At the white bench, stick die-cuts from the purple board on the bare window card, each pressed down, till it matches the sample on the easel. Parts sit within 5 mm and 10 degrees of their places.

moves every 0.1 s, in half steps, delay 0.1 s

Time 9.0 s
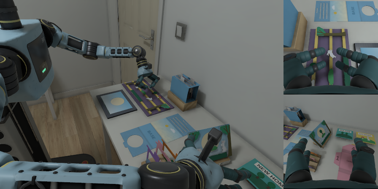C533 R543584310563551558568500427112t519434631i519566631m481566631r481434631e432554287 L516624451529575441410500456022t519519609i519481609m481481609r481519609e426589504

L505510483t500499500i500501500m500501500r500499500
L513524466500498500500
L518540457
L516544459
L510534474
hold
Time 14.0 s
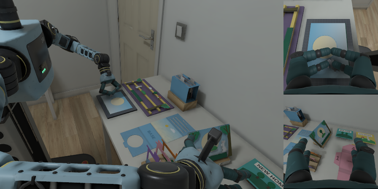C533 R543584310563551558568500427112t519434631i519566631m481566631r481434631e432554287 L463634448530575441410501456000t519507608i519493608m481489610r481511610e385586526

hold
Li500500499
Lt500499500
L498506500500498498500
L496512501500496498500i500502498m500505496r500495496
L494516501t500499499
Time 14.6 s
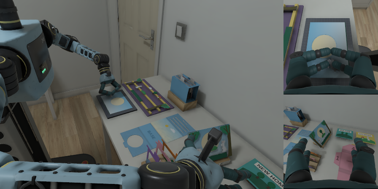C533 R543584310563551558568500427112t519434631i519566631m481566631r481434631e432554287 L463635448530575441410501456000t519507608i519493608m481489610r481511610e385586526

L496514501i500502499r500495497
Lt500502500i500499500m500502497r500498498
Lt500508501i500493501m500497498r500503499
Lt500511502i500489502m500493500r500507500
Lt500509501m500493500r500508500
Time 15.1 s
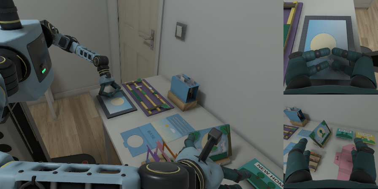C533 R543584310563551558568500426112t519434631i519566631m481566631r481434631e432554287 L462637448531575441411501454005t519511608i519490608m481488608r481512609e384586526

hold
Li500497500r500503500
Lr500501500
hold
L496492503
L498486502
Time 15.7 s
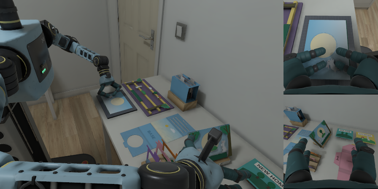C533 R543584310563551558568500427112t519434631i519566631m481566631r481434631e432554287 L462637448531575441411501454020t519518609i519482609m481482609r481519609e384586526

L501486508
L506490513
L508498515
L508502513
L504506510
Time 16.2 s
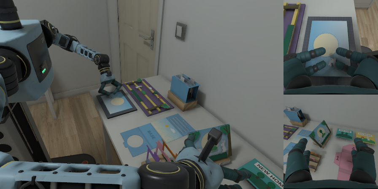C533 R543584310563551558568500427112t519434631i519566631m481566631r481434631e432554287 L463635450531575441411501454020t519518609i519482609m481482609r481519609e385585527

L501508504
L498512500
L495512497
L495510497
hold
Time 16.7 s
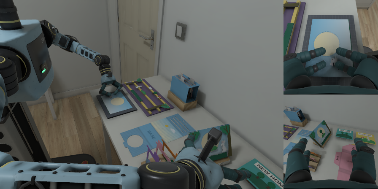C533 R543583310563551558568500427112t519434631i519566631m481566631r481434631e432554287 L464637450531575441411501454020t519518609i519482609m481482609r481517608e385586526

L498506500
Lr500502503
L498504502498500500500
Lr500503504
hold
Lr500504505
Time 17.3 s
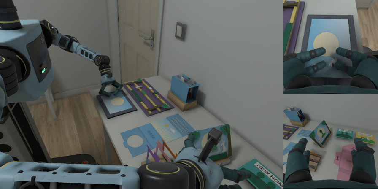C533 R543584310563551558568500427112t519434631i519566631m481566631r481434631e432554287 L464637450530575441411500454020t519518609i519482609m481482609r481517607e385586526

R498498502 L498502502
L499496504r500504505
L499490506
L499484504r500504504
L504480501t500501500i500499500m500499500r500505502
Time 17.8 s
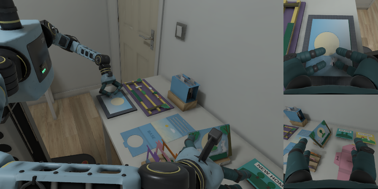C533 R543584310563551558568500427112t519434631i519566631m481566631r481434631e432554287 L464636451530575441411500454020t519518609i519482609m481482609r481519611e385586527

L512476502r500501499
L537476502500500500500t500501500r500499497
L568474506
L597478509
L615484510502502500500
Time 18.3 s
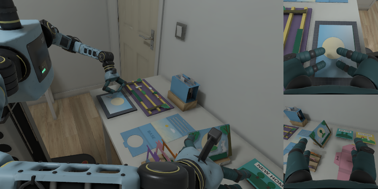C533 R543584310563551558568500426112t519434631i519566631m481566631r481434631e432554287 L472631451530575441411500455022t519519609i519481609m481481609r481520610e389587525

L621494509
L619504510
L601512509502500500500
L572518507
L541516504
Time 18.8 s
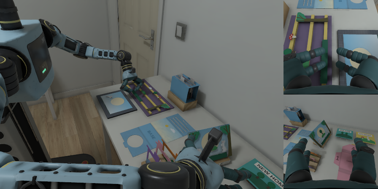C533 R543584310563551558568500426112t519434631i519566631m481566631r481434631e432554287 L496631453528575441410499456022t519519609i519481609m481481609r481520609e408593515

L519510503
hold
hold
hold
hold
L496506501500498500500
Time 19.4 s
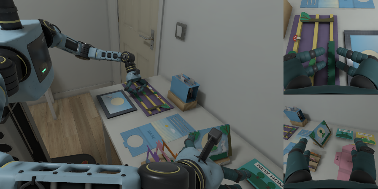C533 R543584310563551558568500427112t519434631i519566631m481566631r481434631e432554287 L500633453529576442410500456022t519519609i519481609m481481609r481520609e412594512

L494514501
L494518501
L494516503t500495500i500505500m500505500r500495500
L496510501
L498506500t500495500i500505500m500505500r500495500
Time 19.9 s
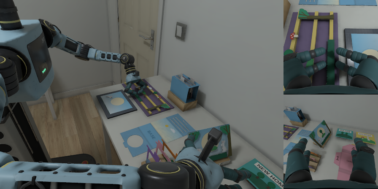C533 R543584310563551558568500427112t519434631i519566631m481566631r481434631e432554287 L499636453530576442411500455018t519517609i519483609m481483609r481518609e411594512

Lt500495500i500505500m500505500r500495500
Lt500495500i500505500m500505500r500495500
Lt500495500i500505500m500505500r500495500
L496500503t500495500i500505500m500499500r500501500
Lt500495500i500505500m500500499r500500499
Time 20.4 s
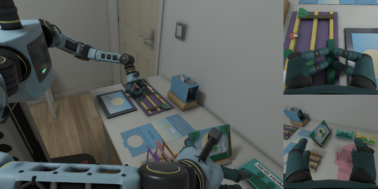C533 R543584310563551558568500427112t519434631i519566631m481566631r481434631e432554287 L499636453530576442411500455003t519509609i519490609m481487610r481513610e411594512

Lt500495500i500505500m500500499
L498496500t500499499i500501499m500503499r500497499
L498492502t500499498i500502498m500505498r500495498
L498484502t500499498
L498478500m500505498
